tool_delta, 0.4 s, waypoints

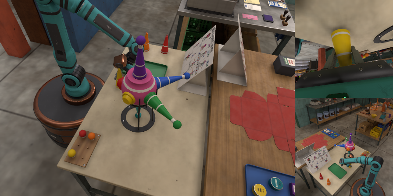R -130 863 850, -46 71 -53, 76 0 -65, 44. Base. Camera 928, 4 77 64, 100 -6 0

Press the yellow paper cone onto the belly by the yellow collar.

R452504492499517499490 B500500500
